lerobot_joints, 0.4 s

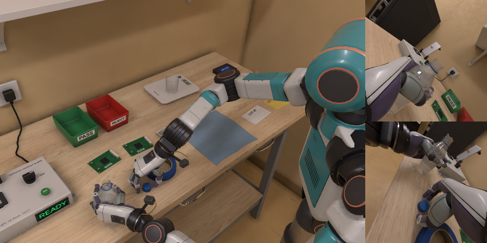R joints 59 43 -75 108 39 -61 46, 524 -84 15, 0 0 -100, 92 40 0, 46, tips 15 17 122, 24 78 123, 6 79 123, -8 31 78, -18 32 70. L joints 26 16 -36 85 -16 -8 132, 643 -9 86, 44 -90 -2, -90 -44 0, 11, tips 16 -30 119, 20 -63 122, 5 -49 120, -13 -56 119, -28 -87 104. Torso joints 469. Camera 418 619 866, 0 -78 -63, -100 -5 6
{"right_j1.pos": 58.6, "right_j2.pos": 42.8, "right_j3.pos": -75.0, "right_j4.pos": 108.2, "right_j5.pos": 39.1, "right_j6.pos": -61.4, "right_j7.pos": 45.8, "right_grip.pos": 50, "right_thumb_x.pos": 15.3, "right_thumb_y.pos": 17.0, "right_thumb_z.pos": 121.8, "right_index_x.pos": 23.6, "right_index_y.pos": 78.2, "right_index_z.pos": 123.1, "right_middle_x.pos": 6.3, "right_middle_y.pos": 78.7, "right_middle_z.pos": 122.6, "right_ring_x.pos": -8.5, "right_ring_y.pos": 31.0, "right_ring_z.pos": 78.1, "right_little_x.pos": -18.1, "right_little_y.pos": 32.0, "right_little_z.pos": 70.4, "left_j1.pos": 25.6, "left_j2.pos": 16.3, "left_j3.pos": -35.8, "left_j4.pos": 84.7, "left_j5.pos": -15.9, "left_j6.pos": -8.4, "left_j7.pos": 131.6, "left_grip.pos": 12, "left_thumb_x.pos": 16.3, "left_thumb_y.pos": -30.0, "left_thumb_z.pos": 119.0, "left_index_x.pos": 20.3, "left_index_y.pos": -63.1, "left_index_z.pos": 121.6, "left_middle_x.pos": 4.8, "left_middle_y.pos": -48.6, "left_middle_z.pos": 120.4, "left_ring_x.pos": -12.7, "left_ring_y.pos": -55.9, "left_ring_z.pos": 118.6, "left_little_x.pos": -28.1, "left_little_y.pos": -87.3, "left_little_z.pos": 104.5, "t1.pos": 469.1}

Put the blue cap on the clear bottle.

{"right_j1.pos": 58.4, "right_j2.pos": 42.6, "right_j3.pos": -75.0, "right_j4.pos": 108.1, "right_j5.pos": 38.7, "right_j6.pos": -61.8, "right_j7.pos": 46.3, "right_grip.pos": 36, "right_thumb_x.pos": 15.4, "right_thumb_y.pos": 23.2, "right_thumb_z.pos": 121.8, "right_index_x.pos": 23.6, "right_index_y.pos": 69.1, "right_index_z.pos": 123.1, "right_middle_x.pos": 6.3, "right_middle_y.pos": 72.0, "right_middle_z.pos": 122.6, "right_ring_x.pos": -8.6, "right_ring_y.pos": 30.6, "right_ring_z.pos": 78.2, "right_little_x.pos": -17.4, "right_little_y.pos": 32.2, "right_little_z.pos": 70.8, "left_j1.pos": 25.6, "left_j2.pos": 16.4, "left_j3.pos": -35.9, "left_j4.pos": 84.8, "left_j5.pos": -15.8, "left_j6.pos": -8.4, "left_j7.pos": 131.6, "left_grip.pos": 0, "left_thumb_x.pos": 18.4, "left_thumb_y.pos": -52.0, "left_thumb_z.pos": 111.5, "left_index_x.pos": 20.5, "left_index_y.pos": -52.1, "left_index_z.pos": 119.1, "left_middle_x.pos": 4.2, "left_middle_y.pos": -45.6, "left_middle_z.pos": 119.5, "left_ring_x.pos": -12.5, "left_ring_y.pos": -53.9, "left_ring_z.pos": 118.0, "left_little_x.pos": -27.4, "left_little_y.pos": -89.8, "left_little_z.pos": 104.0, "t1.pos": 469.1}
